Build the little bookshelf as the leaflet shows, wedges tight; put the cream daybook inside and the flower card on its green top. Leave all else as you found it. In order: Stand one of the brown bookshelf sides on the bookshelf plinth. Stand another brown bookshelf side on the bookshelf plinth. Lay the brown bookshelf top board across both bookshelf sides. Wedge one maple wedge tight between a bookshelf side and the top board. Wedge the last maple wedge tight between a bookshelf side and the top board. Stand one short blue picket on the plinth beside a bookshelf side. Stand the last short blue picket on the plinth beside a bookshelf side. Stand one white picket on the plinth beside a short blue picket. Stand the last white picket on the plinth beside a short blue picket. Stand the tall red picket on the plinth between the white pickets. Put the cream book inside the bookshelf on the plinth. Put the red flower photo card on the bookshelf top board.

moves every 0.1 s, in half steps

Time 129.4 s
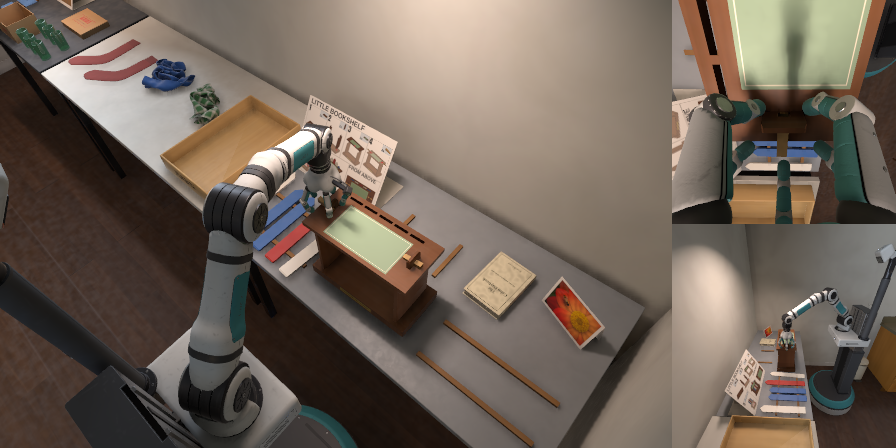C552 R469763475500600500401500512079t500452646i546485647m528539646r472539646l455485646e438661386

R500508496
hold
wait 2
R502498496t500503500i497501500m498497500r502498500l503501500
R502498494t500507500i493503500m496495500r504495500l506502500
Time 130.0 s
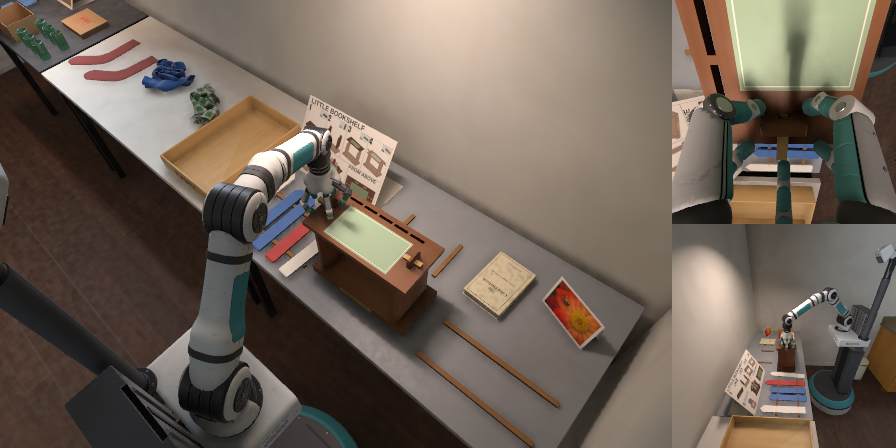C552 R469764475501600500401501512079t500453646i545485647m528538646r472538646l455486646e438660386

R502498494t500510500i490503500m494492500r506492500l509503500
R502498494t500511500i489504500m493491500r507491500l511503500
R504498494t500511500i489504500m493491500r507491500l511503500
Rt500502500i489504500m493491500r507491500l511504500
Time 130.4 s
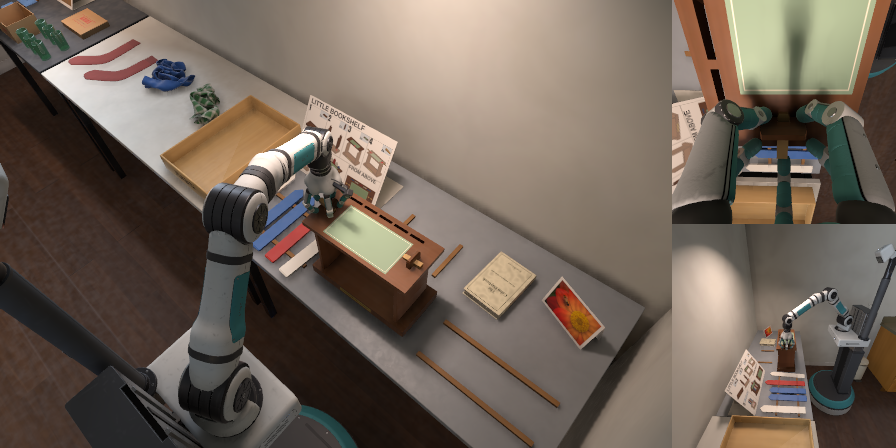C552 R469764474501600500401501512055t500465647i534489647m521529647r479529646l466489647e438660385

R502498496t500496500i488504500m493490500r507490500l511504500
R502500494t500504499i495502498m498497499r502497499l504501499
Rt500514495i486505492m493490493r507490493l512504493
R502498496t500523491i479507486m488483487r512483487l520506487
